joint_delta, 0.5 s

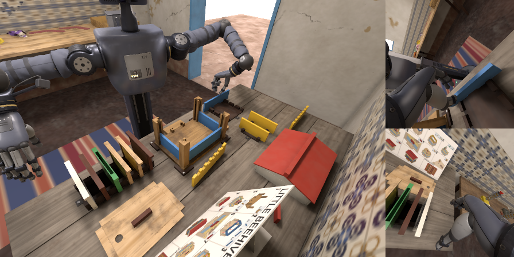R joints 1 87 18 120 78 -76 30, 456 -406 224, 0 0 -100, 100 0 0, 96, tips 15 -12 123, 21 106 124, 4 106 125, -13 107 122, -28 104 102. L joints 57 107 -71 121 125 -99 -158, 217 407 109, 10 -33 -94, 96 27 0, 22, tips 15 -28 124, 23 -65 125, 6 -65 125, -10 -40 66, -22 -39 60. Torso joints 632. Base. Camera 932 -188 635, -63 38 -67, 49 87 4

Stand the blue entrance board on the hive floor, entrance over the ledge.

R500501500500500501500500t500500500 L496496496500489503496501t500500500i500500500m500500500r500500500l500500500 B500500500
